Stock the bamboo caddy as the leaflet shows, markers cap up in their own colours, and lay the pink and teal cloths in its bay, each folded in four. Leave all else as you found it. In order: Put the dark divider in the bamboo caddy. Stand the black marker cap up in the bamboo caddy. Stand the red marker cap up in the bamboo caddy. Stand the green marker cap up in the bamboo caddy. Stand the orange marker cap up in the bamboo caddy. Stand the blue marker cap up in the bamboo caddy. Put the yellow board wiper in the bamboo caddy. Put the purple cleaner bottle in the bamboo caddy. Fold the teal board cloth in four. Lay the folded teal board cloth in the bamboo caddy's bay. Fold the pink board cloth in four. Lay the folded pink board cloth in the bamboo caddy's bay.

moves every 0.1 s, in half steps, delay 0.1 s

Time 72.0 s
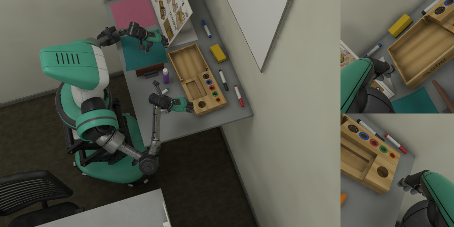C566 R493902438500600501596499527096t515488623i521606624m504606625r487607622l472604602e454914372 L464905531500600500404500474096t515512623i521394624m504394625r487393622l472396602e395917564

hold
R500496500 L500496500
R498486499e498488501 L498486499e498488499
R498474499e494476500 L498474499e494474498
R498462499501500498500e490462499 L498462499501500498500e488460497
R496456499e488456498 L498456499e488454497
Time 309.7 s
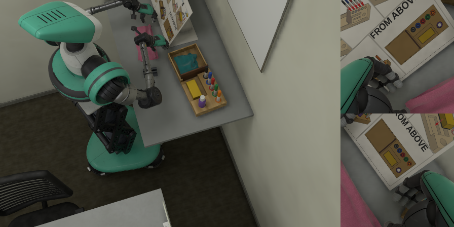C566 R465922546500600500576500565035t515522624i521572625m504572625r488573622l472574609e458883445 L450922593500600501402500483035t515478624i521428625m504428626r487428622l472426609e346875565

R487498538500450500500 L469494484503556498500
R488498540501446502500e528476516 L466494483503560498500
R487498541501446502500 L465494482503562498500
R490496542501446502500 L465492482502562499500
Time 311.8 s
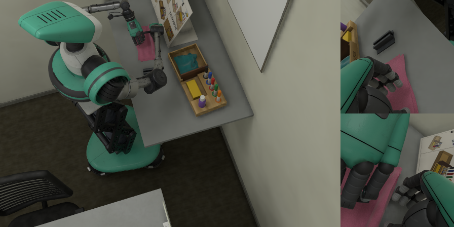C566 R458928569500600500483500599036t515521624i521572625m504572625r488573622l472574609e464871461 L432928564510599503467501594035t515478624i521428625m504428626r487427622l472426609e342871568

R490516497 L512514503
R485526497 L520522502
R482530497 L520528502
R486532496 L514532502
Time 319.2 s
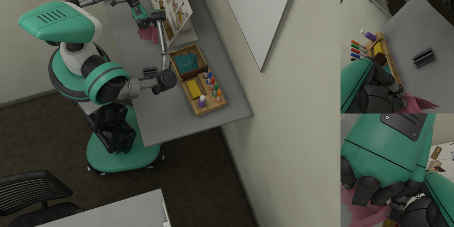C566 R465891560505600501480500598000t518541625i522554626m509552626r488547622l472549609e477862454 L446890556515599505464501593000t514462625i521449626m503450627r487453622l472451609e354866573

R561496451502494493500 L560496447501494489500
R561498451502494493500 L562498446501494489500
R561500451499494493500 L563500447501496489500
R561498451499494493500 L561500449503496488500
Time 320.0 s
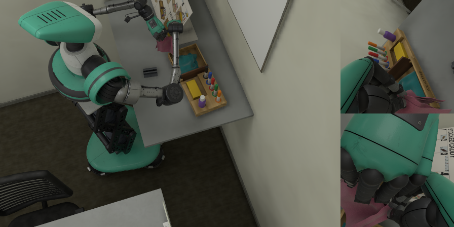C566 R490890541515599503474501597000t518541625i522554626m509552626r488547622l472549609e484860435 L471889536529595508458505591000t514462625i521449626m503451627r487453622l472451609e372871566

R563500450501496494500 L561500449501496489500
R561500451501496492500 L561500449503496488500
R561500451501494492500 L560500447503494488500
R555502454499494493500 L557502449504494489500
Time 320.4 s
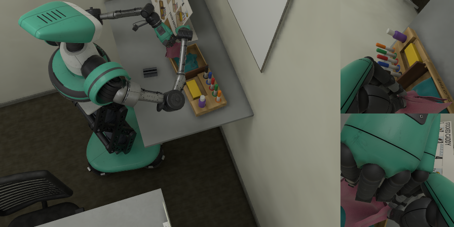C566 R502889531520598505471501596000t518541625i522554626m509552626r488547622l472549609e486858426 L483889525535593510455507589000t514462625i522449626m503451627r487453622l472451609e382872560

R553504455501496494500 L554506452503496490500
R547510460501496494500 L548512457503496490500
R541516465501496494500 L543516464501496492500
R533520471 L535520470502496493500
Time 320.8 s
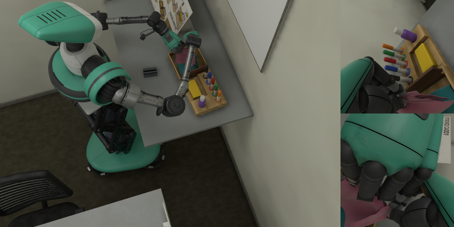C566 R513890522524597506467502594000t518541625i522554626m509552626r488547622l472549609e486856419 L494890516540591513453508588000t514462625i522449626m503451626r487453622l472451609e390873554

R527522476500498497500 L527522476501498494500
R519522482500498497500 L518524481
R514522486 L512524486500500497500
R508520491 L507522489
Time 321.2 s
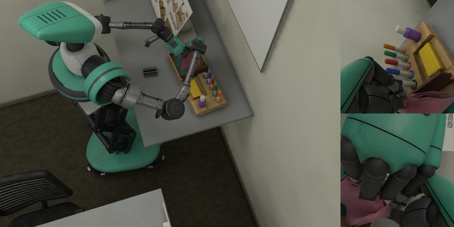C566 R519895517526596507466502594000t518541625i522554626m509552626r488547622l472549609e485856415 L500894510543589514452510587000t514462625i522449626m503451626r487453622l472451609e393873549

R503520495 L503520495
R500516497 L500516497
R500510497 L499510498
L499504498
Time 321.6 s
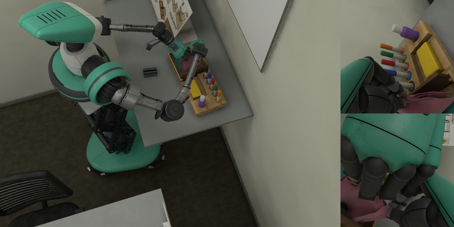C566 R520898516526596507466502594000t518541625i522554626m509552626r488547622l472549609e485857414 L502898509544589514452510587000t514462625i522449626m503451626r487453622l472451609e393874548

R500502500
L500500500
hold
R500498500
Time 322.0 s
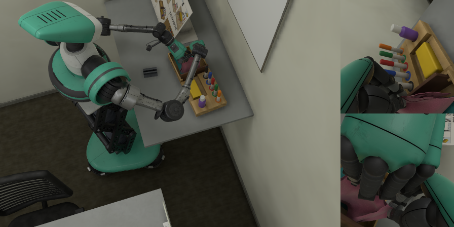C566 R520899516526596507466502594000t518541625i522554626m509552626r488547622l472549609e484858414 L502899509544589514452510587000t514462625i522449626m503451626r487453622l472451609e393875547

hold
hold
hold
R498504501 L498502501
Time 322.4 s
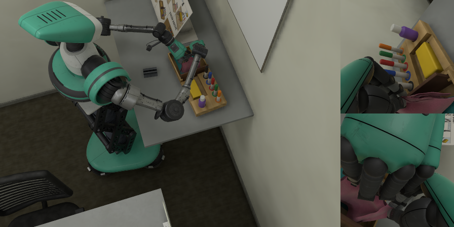C566 R520899516526596507466502594000t518541625i522554626m509552626r488547622l472549609e484858414 L502899509544589514452510587000t514462625i522449626m503451626r487453622l472451609e393875547

R498508504 L497508505
R496518508 L495518509
R494524512 L496524514
R491532517 L494532518499498498500
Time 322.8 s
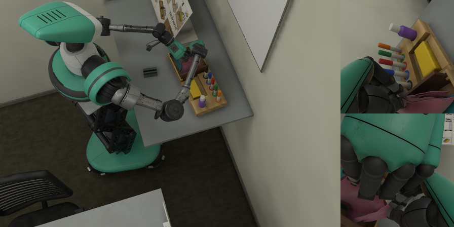C566 R520901516526596507466502594000t518541625i522554626m509552626r488547622l472549609e484858415 L501901510544589514452510587000t514462625i522449626m503451626r487453622l472451609e392875548

R489538522 L491538520
R489542524 L489542524
R488542527 L488542527
R488540527 L488542530
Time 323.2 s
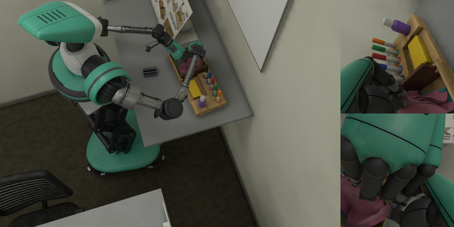C566 R518908521526596507466502594000t518541625i522554626m509552626r488547622l472549609e483861419 L500908514544589514451511587000t514462625i522449626m503451626r487453622l472451609e389877548

R485540530 L487540528
R487538531 L487538531
R487540531 L487538531
R487538531 L486538534
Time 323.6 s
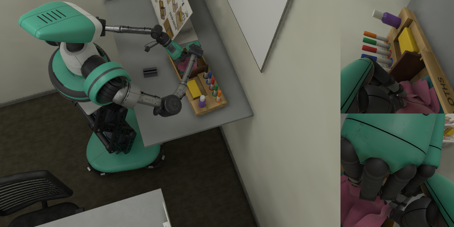C566 R516916527526596507466502594000t518541625i522554626m509552626r488547622l472549609e481865424 L497916520544589514451511587000t514462625i522449626m503451626r487453622l472451609e385879550

R486536534e495508532 L486536534
R486532534 L486532534
R486528534 L486528534
R485522530 L485524532
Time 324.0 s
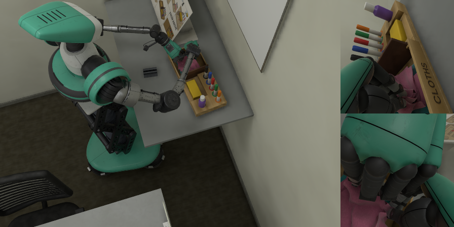C566 R513924533526596507466503594000t518541625i522554626m509552626r488547622l472549609e480867431 L495924526544588514451511587000t514462625i522449626m503451626r487453622l472451609e381880551

R488516527 L487516526
R492510519 L492510519
R494506512 L496506514
R497502505 L498504507
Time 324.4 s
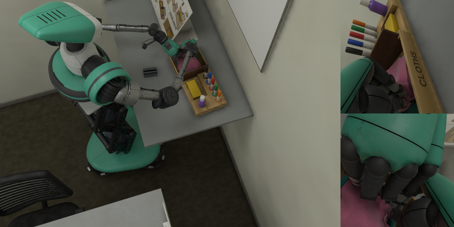C566 R511928539526596507466503594000t518541625i522554626m509552626r488547622l472549609e478868436 L493927532544588514451511587000t514462625i522449626m503451626r487453622l472451609e379880553

hold
R500500500
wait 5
Rt503538478i498477489m496489494r500501500l500501500 Lt507459478i497523488m502511493r500499500l500499500
Rt500520490i499491496m496497497r499508500l499506501 Lt504478490i499507497m501501497r500492501l499495500
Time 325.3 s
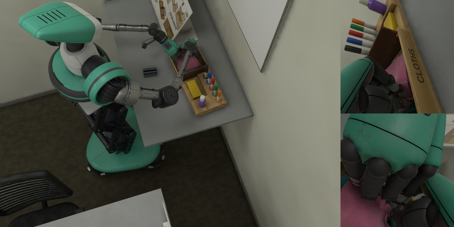C566 R511928539526596507466502594000t518541625i522554626m509552626r488547622l472549609e478868437 L492928533544589514451511587000t514462625i522449626m503451626r487453622l472451609e379880553

Rt498497498i500504498m498509500r500513500l499513501 Lt502501498i499493499m500489499r500484501l499485501
Rt498488500i500509499m500513500r500515500l500515500 Lt501510500i499490499m501485500r500488500l500483501
Rt498485501i500510499m500513500r500511500 Lt501513501i499488499m502485500r501492499l502492499
Rm499507500l501506499 Lt500511501m501491500r501495499l501495499
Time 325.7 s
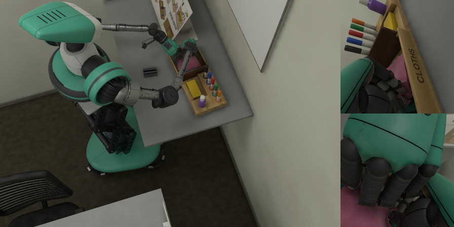C566 R511928539526596507466502594004t516539623i521558625m505559625r487559622l472560610e478868437 L492928533544589514451511587004t515462623i521443625m503443625r487440622l471438610e379880553

Rt500496500i500502500m500502500r500502500 Lt500504500i500496500m501497500r500496500
Li500501500
Rt500501500m500499500l500501500 Lt500499500i500501500l500499500
R498498501 Li500501500m500501500
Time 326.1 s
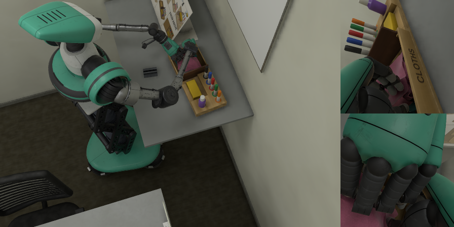C566 R511928539526596507466502594021t515529624i521565625m504565625r487565622l473566609e478868437 L492928533544589514451511587021t515472624i521435625m504435625r487435622l472433609e379880553

L498498501
R498498504
R498498504 L498496504
R498496504
R498490501 L500490503
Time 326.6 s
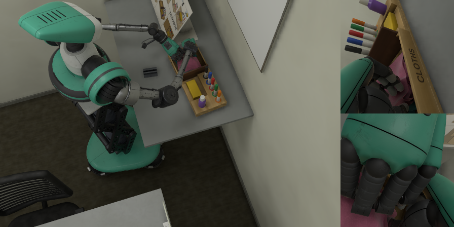C566 R510928540526596507466502594020t515529624i521565625m504564625r487565622l472567609e478868438 L492928533544589514451511587020t515471624i521436625m504436625r487435622l472433609e379880553

R500478500 L500480500
R503472495 L502472496
R506472485 L506472485
R508486478 L508486478
